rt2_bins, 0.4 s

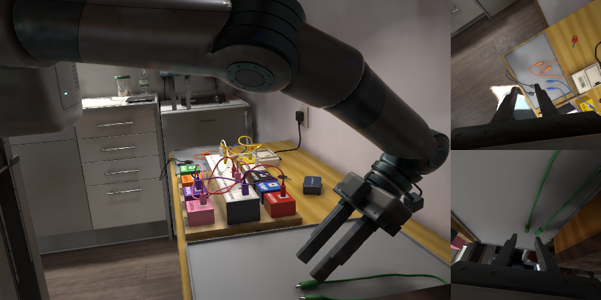R 549 -374 51, -71 -2 -70, 2 -100 0, 46. L 397 491 213, 0 0 -100, 94 -35 0, 46. Base. Camera 334 -862 400, 16 95 -26, 98 -18 -6

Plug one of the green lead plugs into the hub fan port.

0 128 128 115 128 128 128 211 128 128 128 128 128 128 164 128 128 128
